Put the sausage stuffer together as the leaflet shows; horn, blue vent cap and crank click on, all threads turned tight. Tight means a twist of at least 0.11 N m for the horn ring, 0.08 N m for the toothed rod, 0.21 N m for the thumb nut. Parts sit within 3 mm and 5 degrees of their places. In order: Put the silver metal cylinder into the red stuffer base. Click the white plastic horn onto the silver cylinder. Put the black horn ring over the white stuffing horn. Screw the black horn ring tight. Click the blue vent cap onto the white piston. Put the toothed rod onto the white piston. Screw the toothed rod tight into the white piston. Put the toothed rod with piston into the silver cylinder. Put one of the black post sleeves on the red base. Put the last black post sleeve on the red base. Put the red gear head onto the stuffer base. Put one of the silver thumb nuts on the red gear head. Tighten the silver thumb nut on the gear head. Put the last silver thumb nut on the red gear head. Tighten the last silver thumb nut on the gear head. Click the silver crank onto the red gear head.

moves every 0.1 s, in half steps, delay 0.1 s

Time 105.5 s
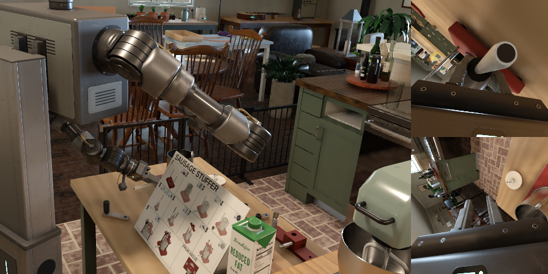C521 R516634632549558566466582454029e535608534 L470700635579557522452536580045e364635650

L497500505572500542500
L497498505553500531500
L499498502530500516500
L500498500512500507500
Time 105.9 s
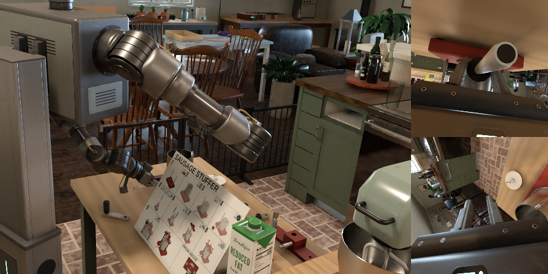C521 R516634632549558566466582454029e535608534 L469700635566561545449493586045e376636645

L500498500
hold
hold
L500498500505500503500
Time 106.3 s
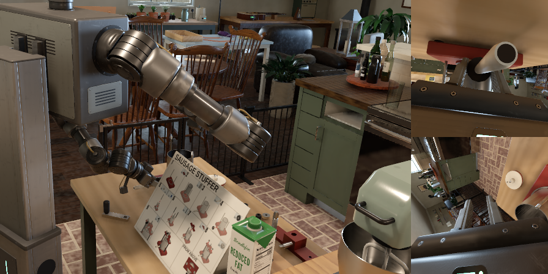C521 R516634632549558566466582454029e535608534 L469700636565561545449491585045e376636644

L501498502514500506500
L501498502520500511500
L501498502522500512500
L501498502522500512500e539494483
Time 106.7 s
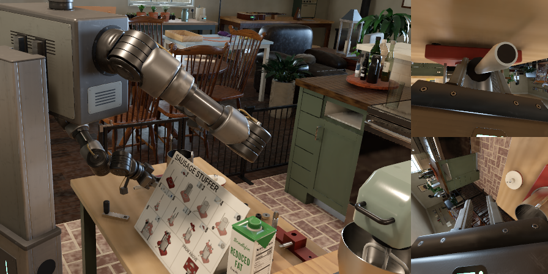C521 R516634632549558566466582454029e535608534 L469700636561560552450479584045e381636642

L498498501524500512500
L499498502523500514500
L498498501523500514500
L501498502523500514500
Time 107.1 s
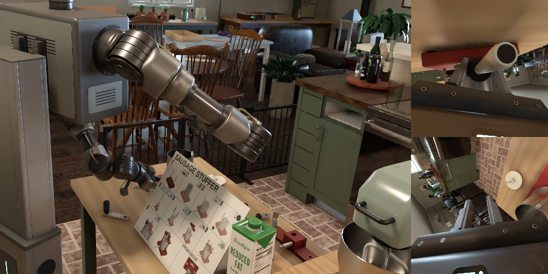C521 R516634632549558566466582454029e535608534 L469700636556557560452462579045e388635638

L498498501524500512500
L498498501522500512500
L498496501522500512500
L501498502523500514500
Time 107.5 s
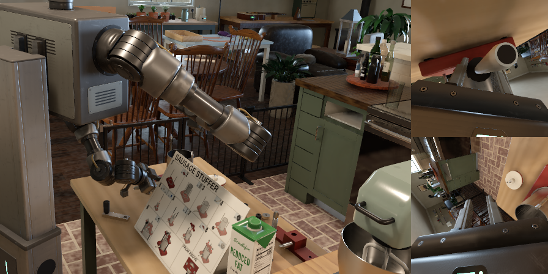C521 R516634632549558566466582454029e535608534 L469700636551552569456447573045e393634632

L501498502523500514500
L500498500520500511500
L498498501515500508500
L498500501510500507500
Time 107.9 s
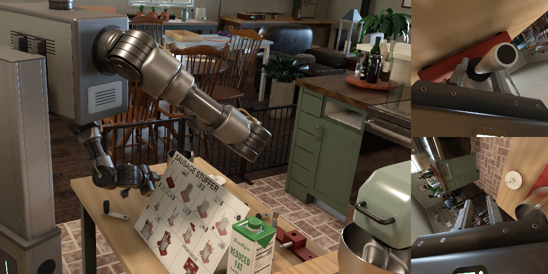C521 R516634632549558566466582454029e535608534 L469700637548546575461435565045e397634626

L498498501510502505500e513496494
L500498500509502504500
L500498500507500504500
L500498500506500505500
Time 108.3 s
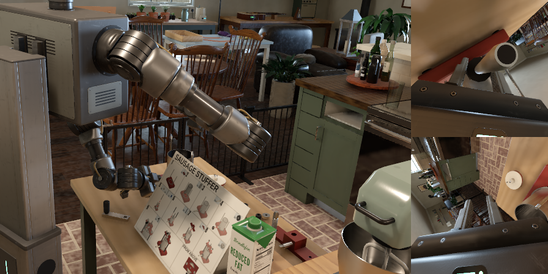C521 R516634632549558566466582454029e535608534 L468700637547544577463431562045e399634625

L500498500505500503500
hold
L500500500500500500500
hold
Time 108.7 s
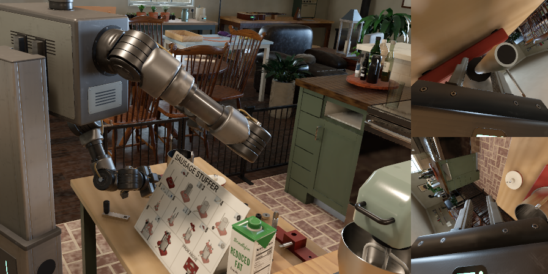C521 R516634632549558566466582454029e535608534 L468699637546544577464430561045e399634624

hold
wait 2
L500498500500500500511
hold
hold
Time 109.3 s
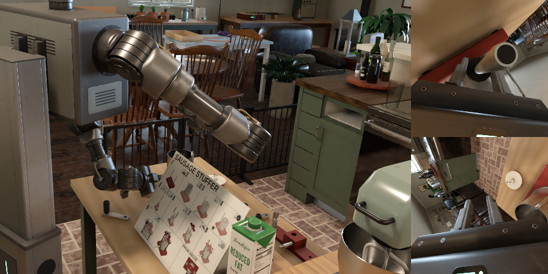C521 R516634632549558566466582454029e535608534 L469699637546544577463430562054e399634625

hold
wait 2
R500500500500500500512
hold
hold
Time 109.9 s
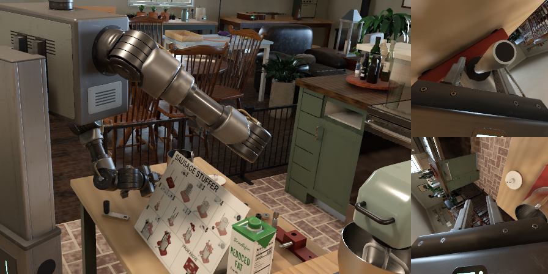C521 R516634632549558566466582454038e535608534 L469699637546544577464430561056e399634625

hold
R502500493 L498500499498500499500
R512500478 L496498495487500491500
R528500454 L493496491474500482500
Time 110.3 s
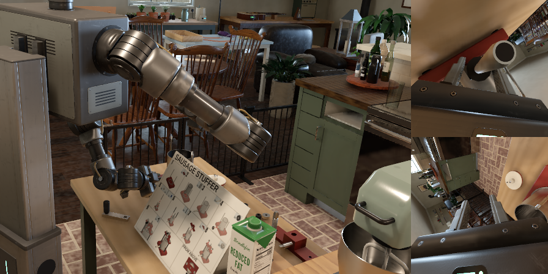C521 R517634631549558566466582454041e536608532 L468699637547545576462432563056e398634626

R545498427 L490494488457500473500
R558498404 L485488484444500466500
R564498396 L478478481436500460500e416498591
R568498395e521422371 L466470485438502459500e404494592
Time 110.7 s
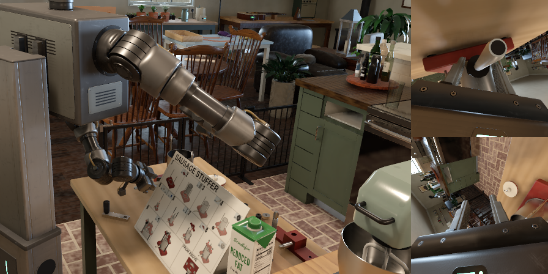C521 R527634615549557566466582454041e540599512 L466697633557557559452466581056e388634639

R570498397e509420373 L452460499444502464500e396484594
R572502402496502501500e502414385 L438456522457500475500e395476591
R587494412494504502500e511388414 L425456549475500486500e403464588
R600492428490506503500e510392441 L420474569e411460575
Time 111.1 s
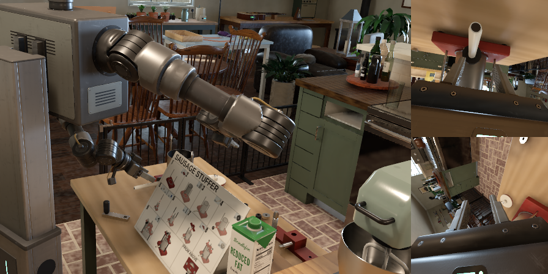C521 R541633596549559564465581453041e542582491 L455689636568561541448500586056e369630657

R611494445485508504500 L422502577e420462561
R617492464479510506500 L434524567500500500500e433470542
R622490482475512507500 L450530550e451480526
R622486482471514508500 L468522532
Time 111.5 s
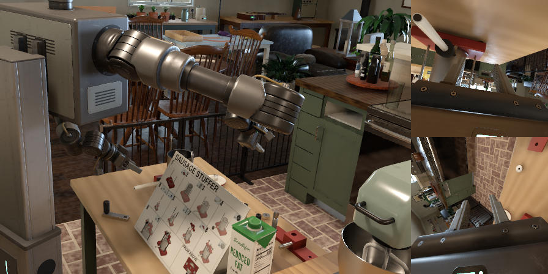C521 R563631588550567554460574446041e544569488 L442691649568561540449501586056e355624666

R613484467467516509500 L485512515
R589484439465516510500
R548486405467516509500
R505490382469514509500 L498500499
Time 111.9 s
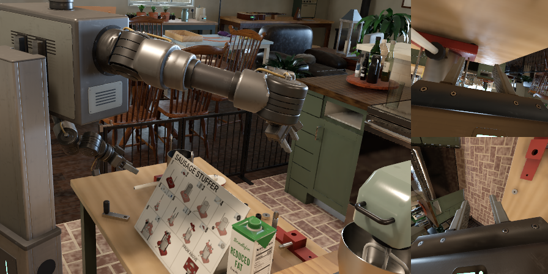C521 R580629578550580534449559437041e546566493 L440693651568561540449501586056e354623667

R474494374475510507500
R460496374478508504500
R456498375480508504500
R454498378483508505500
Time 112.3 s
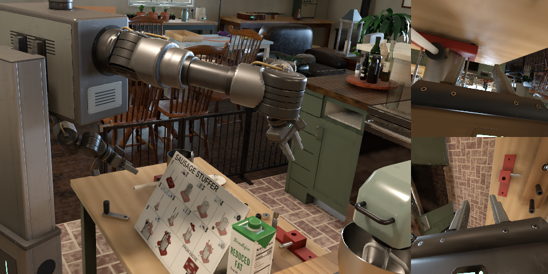C521 R574627554549585518443547433041e542559482 L440692651568561540449501586056e354623667

R454498378483508505500
R452498378481506506500
R454496378481508506500
R452498376481508507500
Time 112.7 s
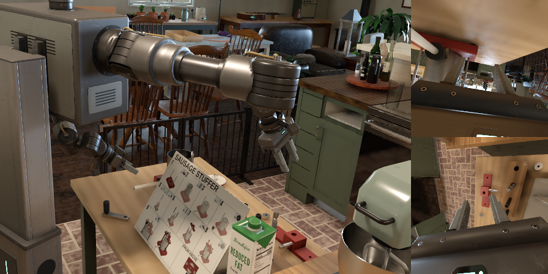C521 R566627530546588506438537431041e534550469 L440693651568561541449501586056e354623667

R451502379483508507500e446434443
R447508382483508505500e447418455
R445518387483508505500e453422466
R437530395483508505500
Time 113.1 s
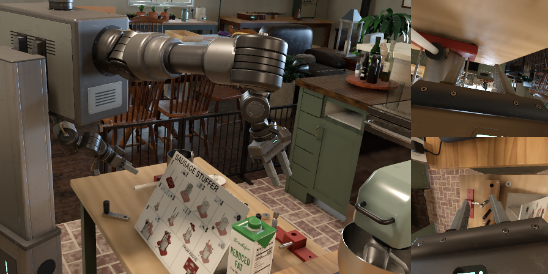C521 R556628508543590493432527431041e524536459 L440692651568561541449501586056e354623667

R432546407483508505500
R426560417485506506500
R426574432487506506500
R423582443488506503500
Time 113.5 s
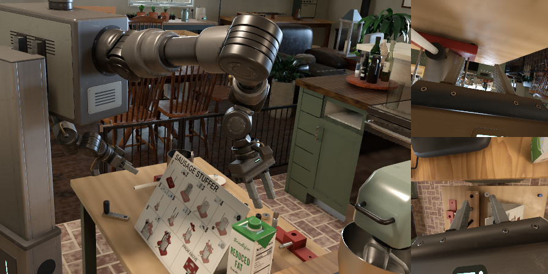C521 R542639491540590482429518432041e522534457 L440693651568561541449501586056e354623667

R421590456488506503500
R424592466490504503500
R425594470491504505500
R423594470491504505500
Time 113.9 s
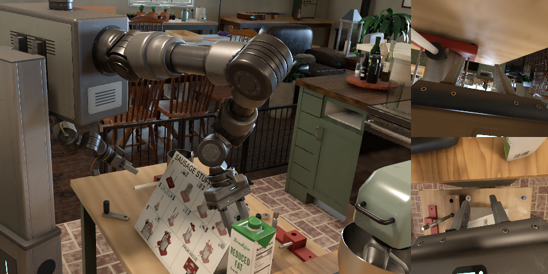C521 R528657484537589475426512434041e529547463 L440693651568561540449501586056e354623667

R421594471491504505500
R423594470490504503500
R425594472490504503500
R423596472490504503500
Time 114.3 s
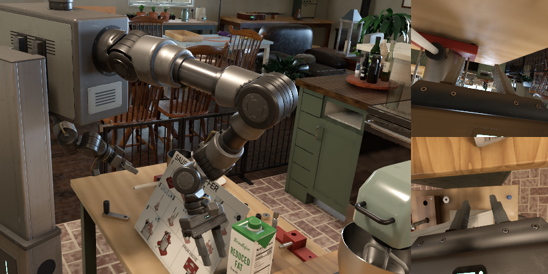C521 R513675478535588468424506435041e535567471 L440692651568561540449501586056e354623667

R423596470492504502500
R427592469492504502500e487622548
R439588470493504504500e475608536
R455580473495504504500e475586530
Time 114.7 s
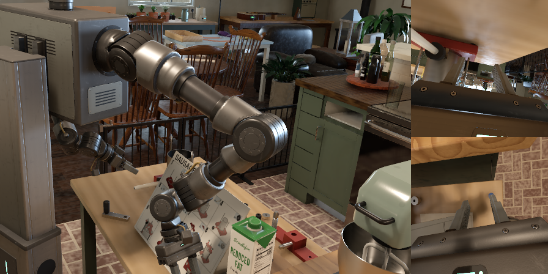C521 R499693473533587463423502437041e533590480 L440692651568561540449501586056e354623667

R481560476e485550519
R501538483e496522516
R509518493
hold
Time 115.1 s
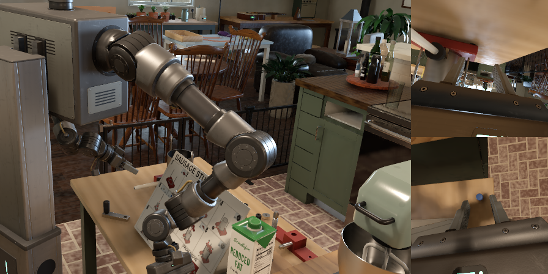C521 R497702469531587461422500438041e531597483 L440692651568561541449501586056e354623667

hold
R500498500
hold
hold
R501508498
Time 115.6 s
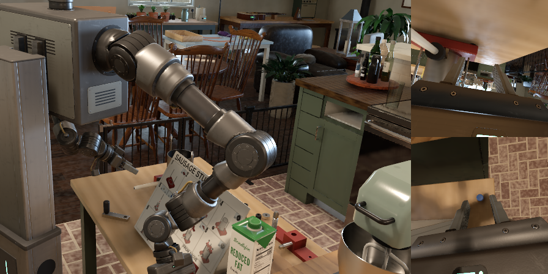C521 R497702469531587461422500438041e531597483 L440693651568561541449501586056e354623667

R504516493
R509526489
R512530484498500501500
R511530487
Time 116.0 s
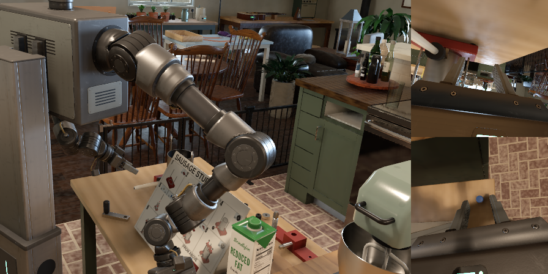C521 R499705468531587461422500438041e531599484 L440693651568561540449501586056e354623667

R507526490
R504516493
hold
hold
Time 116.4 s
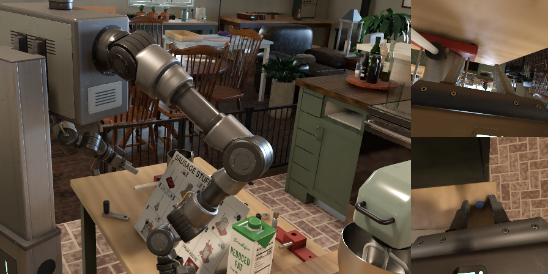C521 R500710466531586460422499438041e530601485 L440693651568561541449501586056e354623667

hold
R500498500500500500460
hold
hold
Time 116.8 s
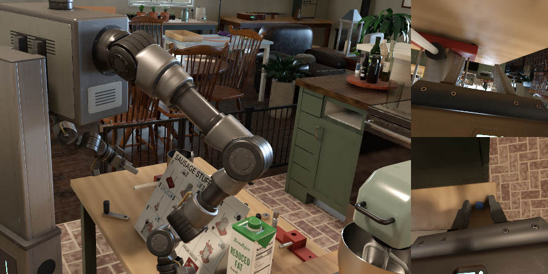C521 R500710466531586460422499438022e530601484 L440693651568561541449501586056e354623667

hold
hold
hold
R500494500
R500476500
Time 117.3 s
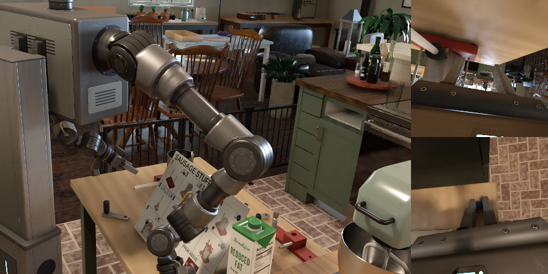C521 R500709466531586460422499438014e530600484 L440693651568561541449501586056e354623667

R502452501
R510428505501496502500
R523412514503492503500
R541404526504486505500e520392455
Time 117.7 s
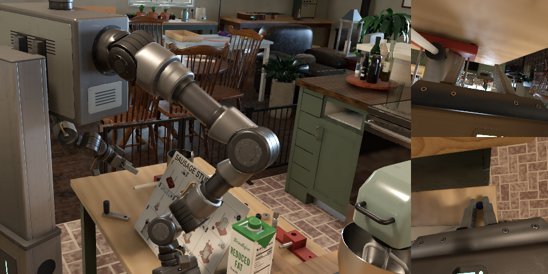C521 R502697467531587462423499436014e534589480 L440693651568561541449501586056e354623667

R556402534504482505500e508378441
R565402539502478506500
R565402539504476505500
R566402541504476507500
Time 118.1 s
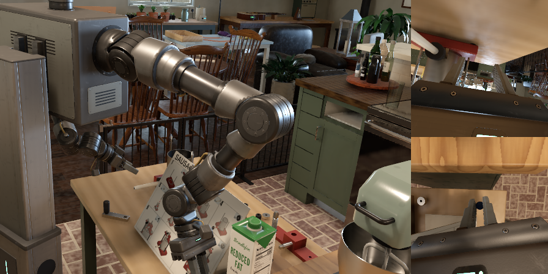C521 R513678474532589467432497426014e535566470 L440692651568561541449500586056e354623667

R564400540504478507500
R565400539502478506500
R563400538501478504500
R564400536501478504500
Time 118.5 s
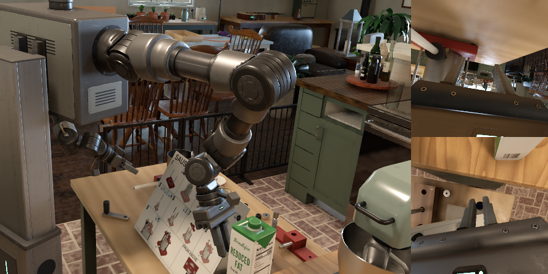C521 R525659481532591474444496417014e529546462 L440693651568561541449501586056e354623667

R564400536503478503500
R564400536503478503500
R563400538503478503500e455438475
R563402538501478504500
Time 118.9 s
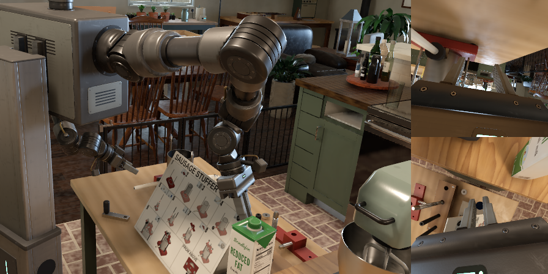C521 R537640488533592481457496410014e521531457 L440693651568561541449501586056e354623667

R567404543501476504500
R569412553503474503500
R573426566505468503500
R573450579505464503500
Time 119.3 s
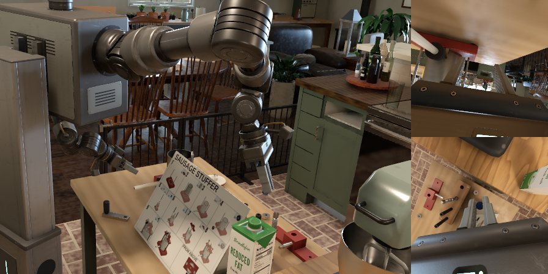C521 R550623498534593488474497403014e517525456 L440692651568561541449501586056e354623667

R570476592504462501500
R565506602504460501500
R557534604504460501500
R548554603504462501500
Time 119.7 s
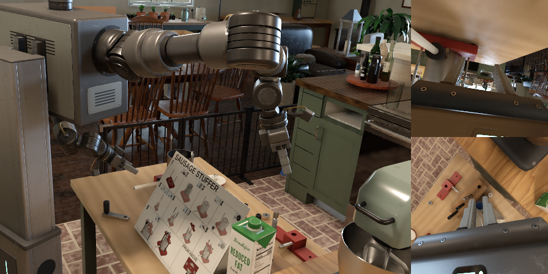C521 R563622516534594499500499400014e526534462 L440693651568561541449501586056e354623667

R542564602504464499500
R537570598503466497500
R537572598505466496500
R536572596505468494500
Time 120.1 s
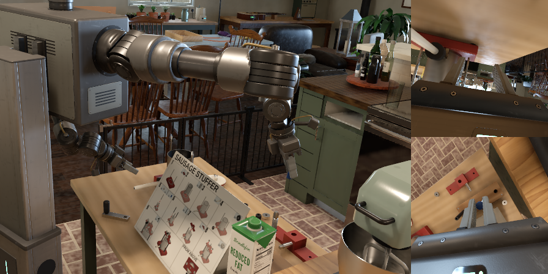C521 R571635535533594510523502403014e537551472 L440693651568561541449501586056e354623667

R536572596505468494500
R534572596505468494500
R534572596504466493500
R535574598504466493500
